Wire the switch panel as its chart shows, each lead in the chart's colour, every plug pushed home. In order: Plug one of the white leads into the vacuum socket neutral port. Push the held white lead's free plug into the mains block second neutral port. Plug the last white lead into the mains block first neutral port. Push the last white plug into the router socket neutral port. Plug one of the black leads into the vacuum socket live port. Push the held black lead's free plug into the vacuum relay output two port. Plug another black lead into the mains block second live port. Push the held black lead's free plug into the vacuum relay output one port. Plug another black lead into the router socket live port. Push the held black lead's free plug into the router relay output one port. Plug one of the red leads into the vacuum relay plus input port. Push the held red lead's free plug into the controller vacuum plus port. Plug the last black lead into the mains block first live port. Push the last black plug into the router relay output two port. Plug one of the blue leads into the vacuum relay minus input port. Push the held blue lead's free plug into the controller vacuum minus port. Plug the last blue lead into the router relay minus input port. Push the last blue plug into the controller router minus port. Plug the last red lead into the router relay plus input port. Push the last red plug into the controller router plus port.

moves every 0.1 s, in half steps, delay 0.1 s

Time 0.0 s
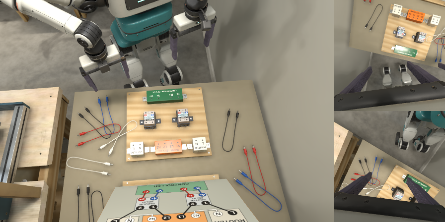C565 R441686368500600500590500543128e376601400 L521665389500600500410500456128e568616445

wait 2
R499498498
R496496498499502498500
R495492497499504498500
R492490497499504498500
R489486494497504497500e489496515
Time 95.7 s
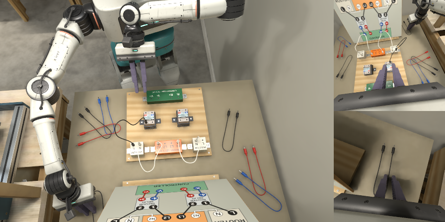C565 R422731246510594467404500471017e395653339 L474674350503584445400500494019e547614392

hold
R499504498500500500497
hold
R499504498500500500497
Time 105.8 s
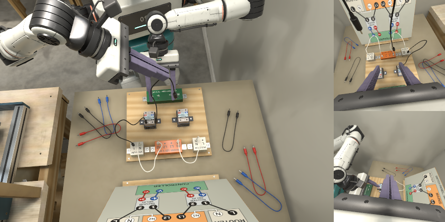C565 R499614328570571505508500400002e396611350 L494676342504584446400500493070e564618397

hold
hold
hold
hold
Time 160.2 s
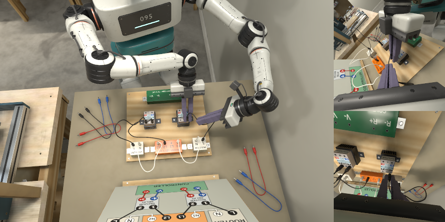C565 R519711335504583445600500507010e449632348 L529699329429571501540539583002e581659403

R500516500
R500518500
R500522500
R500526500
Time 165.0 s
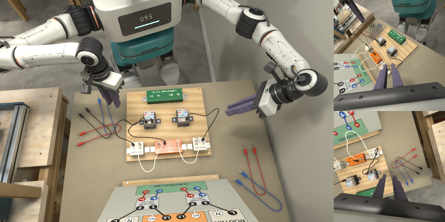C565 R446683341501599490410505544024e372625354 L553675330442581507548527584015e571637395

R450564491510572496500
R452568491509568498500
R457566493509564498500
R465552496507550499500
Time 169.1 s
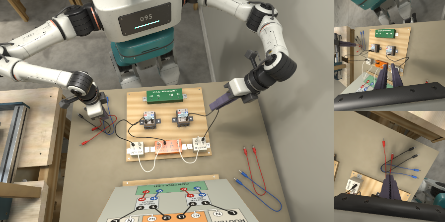C565 R432705339500600499464501593002e360638360 L539676334453588496585547525015e584642406

R510406505500454500500 L449502518456564483500
R510406505501454502500 L448502516459564480500
R510404505498454501500 L448502516462564480500
R510404505497454500500e520458499 L449502518460566479500
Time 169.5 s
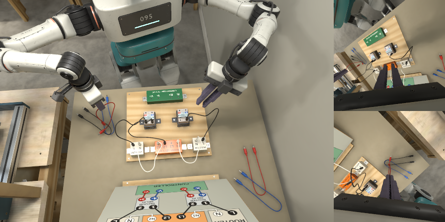C565 R434681340500600500431501572002e364629359 L526676338462591486587530461015e586643408

R510406505494452500500 L449500518462566477500
R511406504492450499500 L449500518465566475500
R511406501487450501500 L448500516466566473500
R511404501483448499500e516450515 L449500518467566471500
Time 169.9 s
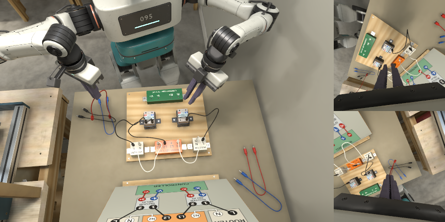C565 R436663341502600495411504546002e367623359 L516676342469593478564503423015e585642407

R511404504479446500500e508436533 L449500518470566468500
R511404504476446503500e507436539 L449500518471566467500
R513406499474446504500e511448531 L449500518474566467500
R513410499473448505500 L449500518476566466500
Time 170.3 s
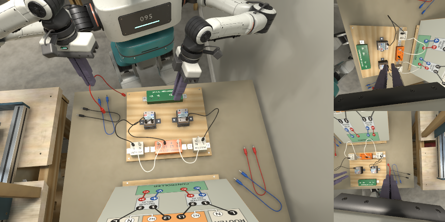C565 R439642341506598482400507507002e369610365 L505676345479593469515472405015e580639402

R510426502477458504500 L449500518476564463500
R507448502483472504500 L449500518477564462500
R504472499491486502500 L449500518479564460500
R502492499 L449500518480564459500
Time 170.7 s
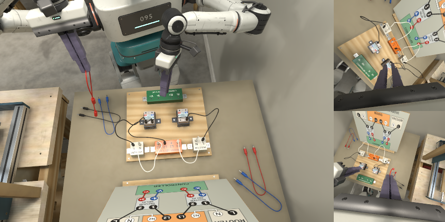C565 R441625342511594467404502473002e372604368 L492676350489591460453459421015e569632395

L449500518483564456500
R500500500500500500500 L448498519485564455540
R500500500 L449498518485562455540
L451498516486560454540
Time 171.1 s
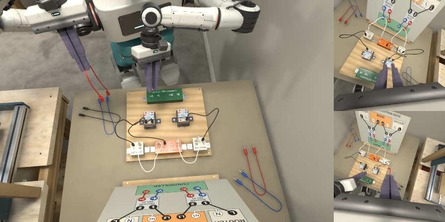C565 R441624342511594467404501473002e372604368 L482676353496588453416472454015e559627391

L459498514490548461540
L469498511494536471540
L484500506497520484534
hold
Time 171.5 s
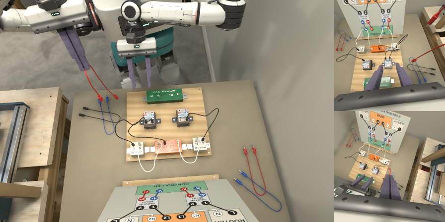C565 R441624342511594467404501473002e372604368 L473676356503584446400499492055e546620389

L500500500500500500500
L500500500
hold
hold
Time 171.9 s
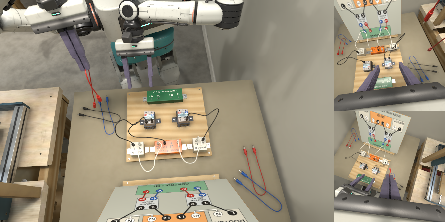C565 R441624342511594467404501473002e372604368 L473676356504584445400500493070e545619389

hold
hold
hold
hold
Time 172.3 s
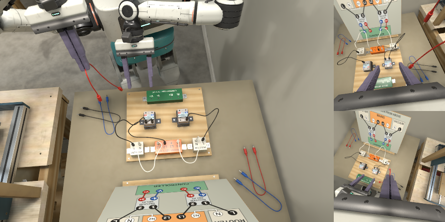C565 R441624342511594467404501473002e372604368 L473676356504584446400500493070e545620389

hold
hold
hold
hold
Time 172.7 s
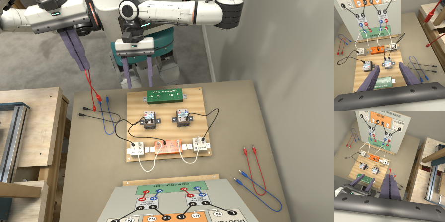C565 R441624342511594467404501473002e372604368 L473676356503584446400500493070e545620389

hold
hold
hold
hold
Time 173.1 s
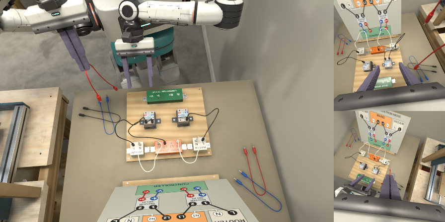C565 R441624342511594467404501473002e372604368 L473676356504584446400500493070e545620389

hold
hold
hold
hold
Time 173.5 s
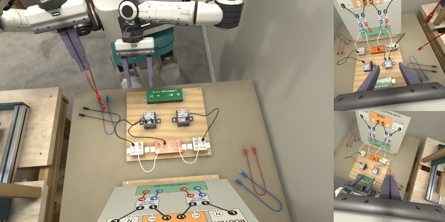C565 R441624342511594467404501473002e372604368 L473676356504584446400500493070e545620389

hold
hold
hold
hold
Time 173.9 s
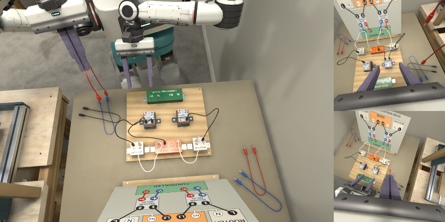C565 R441624342511594467404501473002e372604368 L473676356504584446400500493070e545620389

hold
hold
hold
hold
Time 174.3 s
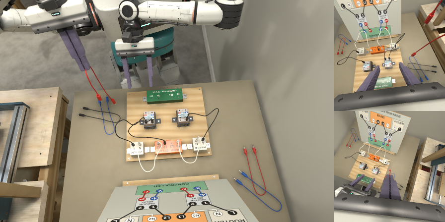C565 R441624342511594467404501473002e372604368 L473676356504584446400500493070e545620389

hold
hold
hold
hold
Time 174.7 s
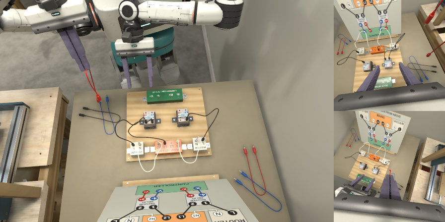C565 R441624342511594467404501473002e372604368 L473676356504584446400500493070e545620389

hold
hold
hold
hold
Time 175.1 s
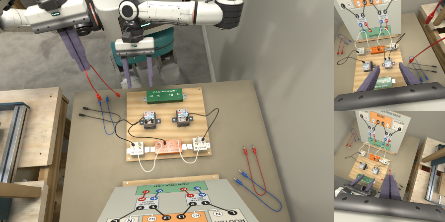C565 R441624342511594467404501473002e372604368 L473676356504584446400500493070e545620389

hold
hold
hold
hold
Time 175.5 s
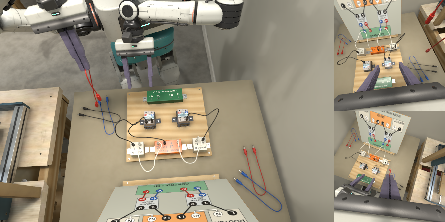C565 R441624342511594467404501473002e372604368 L473676356504584446400500493070e545620389

hold
hold
hold
hold
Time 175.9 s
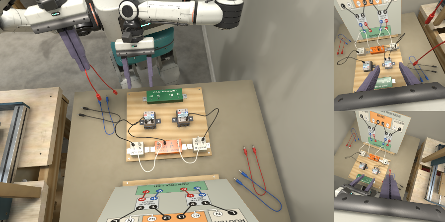C565 R441624342511594467404501473002e372604368 L473676356504584446400500493070e545620389

hold
hold
hold
hold
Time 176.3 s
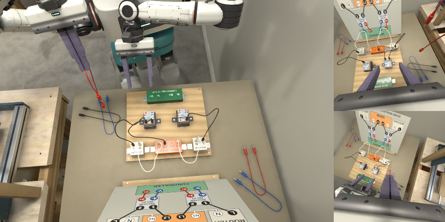C565 R441624342511594467404501473002e372604368 L473676356504584446400500493070e545620389

hold
hold
hold
hold
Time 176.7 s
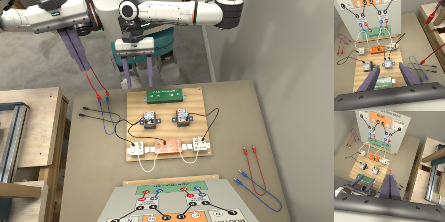C565 R441624342511594467404501473002e372604368 L473676356504584446400500493070e545620389

hold
hold
hold
hold
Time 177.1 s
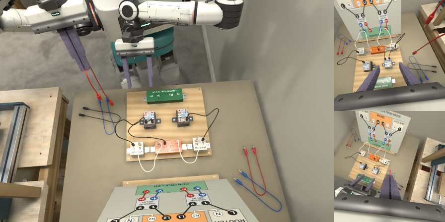C565 R441624342511594467404501473002e372604368 L473676356504584446400500493070e545620389

hold
hold
hold
hold
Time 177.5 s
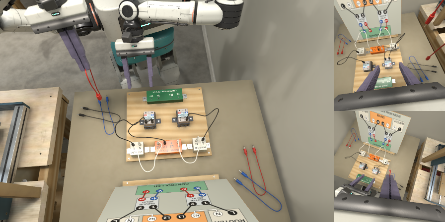C565 R441624342511594467404501473002e372604368 L473676356504584446400500493070e545620389

hold
hold
hold
hold
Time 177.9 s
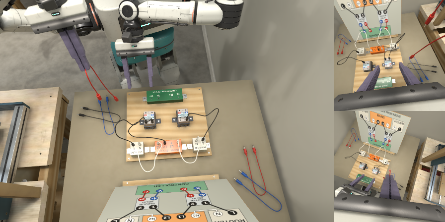C565 R441624342511594467404501473002e372604368 L473676356504584446400500493070e545620389

hold
hold
hold
hold
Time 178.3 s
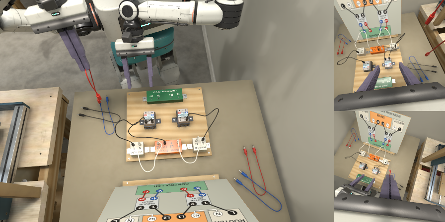C565 R441624342511594467404501473002e372604368 L473676356504584446400500493070e545620389

hold
hold
hold
hold
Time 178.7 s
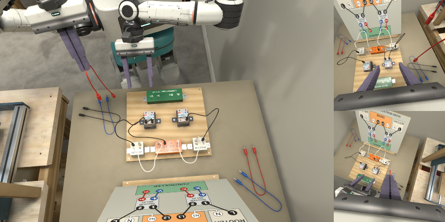C565 R441624342511594467404501473002e372604368 L473676356504584446400500493070e545620389

hold
hold
hold
hold
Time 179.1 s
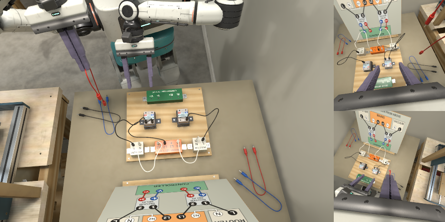C565 R441624342511594467404501473002e372604368 L473676356504584446400500493070e545620389

hold
hold
hold
hold
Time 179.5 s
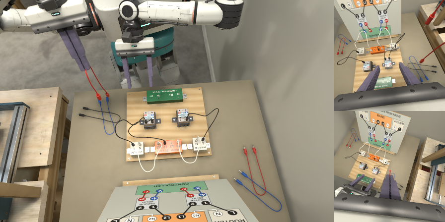C565 R441624342511594467404501473002e372604368 L473676356504584446400500493070e545620389

hold
hold
hold
hold
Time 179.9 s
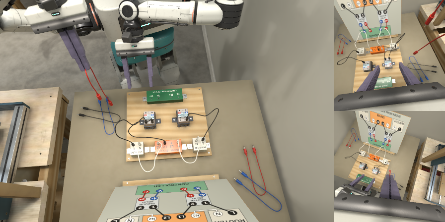C565 R441624342511594467404501473002e372604368 L473676356504584446400500493070e545620389

hold
hold
hold
hold
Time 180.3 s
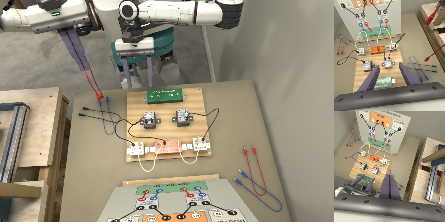C565 R441624342511594467404501473002e372604368 L473676356504584446400500493070e545620389

hold
hold
hold
hold
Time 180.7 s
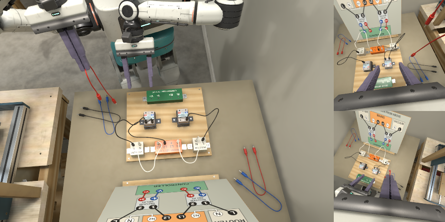C565 R441624342511594467404501473002e372604368 L473676356504584446400500493070e545620389

hold
hold
hold
hold
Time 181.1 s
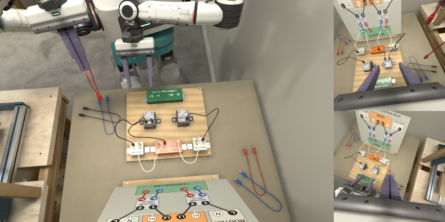C565 R441624342511594467404501473002e372604368 L473676356504584446400500493070e545620389

hold
hold
hold
hold
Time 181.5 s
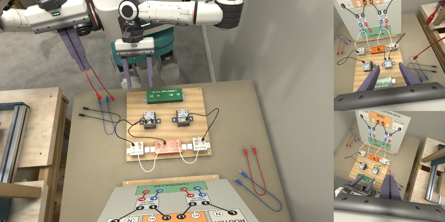C565 R441624342511594467404501473002e372604368 L473676356504584446400500493070e545620389

hold
hold
hold
hold
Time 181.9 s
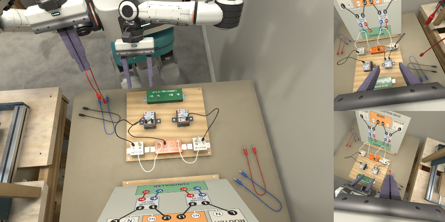C565 R441624342511594467404501473002e372604368 L473676356504584446400500493070e545620389

hold
hold
hold
hold
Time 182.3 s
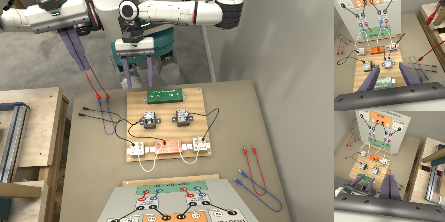C565 R441624342511594467404501473002e372604368 L473676356504584446400500493070e545620389

hold
hold
hold
hold
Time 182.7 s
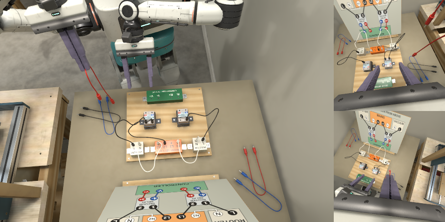C565 R441624342511594467404501473002e372604368 L473676356504584446400500493070e545620389

hold
hold
hold
hold
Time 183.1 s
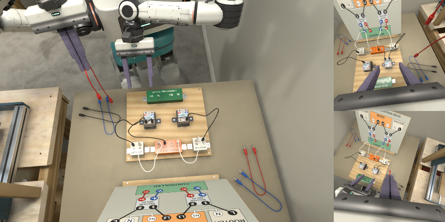C565 R441624342511594467404501473002e372604368 L473676356504584446400500493070e545620389

hold
hold
hold
hold
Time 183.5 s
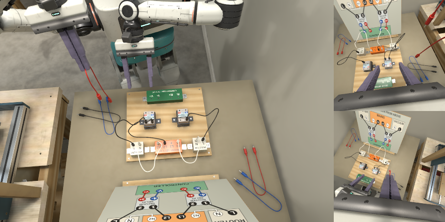C565 R441624342511594467404501473002e372604368 L473676356504584446400500493070e545620389

hold
hold
hold
hold
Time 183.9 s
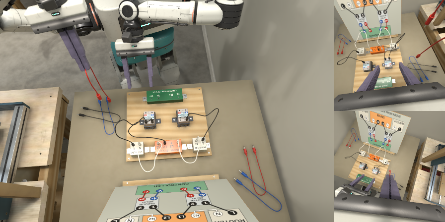C565 R441624342511594467404501473002e372604368 L473676356504584446400500493070e545620389

hold
hold
hold
hold
R503500500500496500500 L500502500
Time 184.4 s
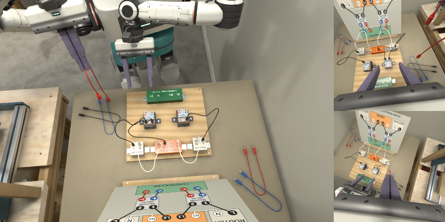C565 R441624342511594467404501473002e372604368 L473676356504584446400500493070e545620389

R507498499502490499500 L499502498
R513498499503486497500
R518498500502480496500
R524498500502474496500
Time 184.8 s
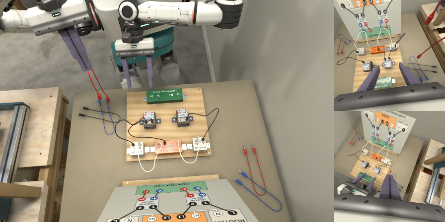C565 R444624342516594470407503462002e373605367 L473676356504584446400500493070e545620388

R527496501502470493500
R531494499502462490500
R537494500501456489500
R543492497499452487500
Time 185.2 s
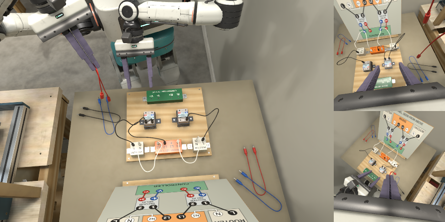C565 R451623342529593477422509438002e373607364 L473676356504584446400500493070e545620388

R548490498497448484500e504516486
R552490499493444482500e501518486
R552490499489442478500
R550490499488446476500
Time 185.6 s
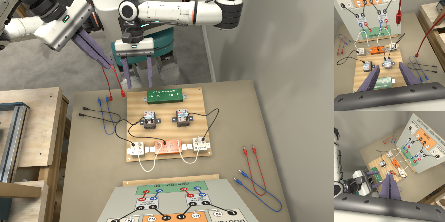C565 R460621341545588487450513414002e374610361 L473676356504584446400500493070e545620388

R544490499487452479500
R540490500486458481500
R537490500486462481500
R531492499487468482500
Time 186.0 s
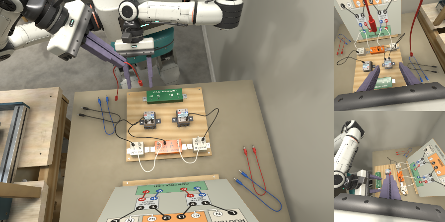C565 R471619341563578499488508401002e375617356 L473676356504584446400500493070e545620388

R526494499490476485500
R520494501492482488500
R516496500492486491500
R510496499495490494500
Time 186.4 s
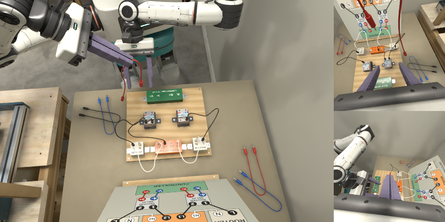C565 R475618341569572504503502400002e375619354 L473676356504584446400500493070e545620388

R506500500497494497500
hold
hold
R500498500
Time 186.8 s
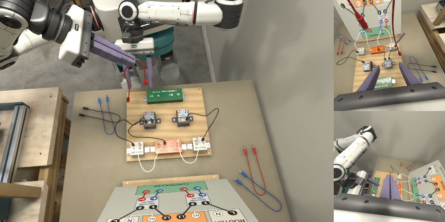C565 R476617341570571505507500400002e376620354 L473676356504584446400500493070e545620388

hold
hold
hold
hold
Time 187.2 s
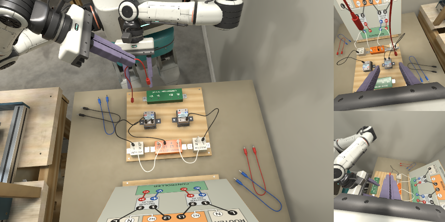C565 R476617341570571505507500400002e376620354 L473676356504584446400500493070e545620388

hold
hold
hold
hold
